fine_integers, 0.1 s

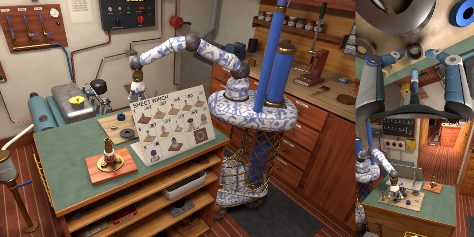R 652 192 75, 1 0 -100, 96 -27 1, 52, tips 0 -33 146, 30 17 146, -29 17 146. Base. Camera 179 1449 793, 15 -84 -53, -98 -20 3
65160,19150,7462,24990,18954,73,5161,0,-3346,14619,2968,1691,14632,-2931,1682,14613,0,0,0

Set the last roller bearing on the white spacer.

65265,19348,6642,24979,18958,159,5171,0,-3354,14618,2979,1690,14627,-2943,1679,14607,32,-1,0
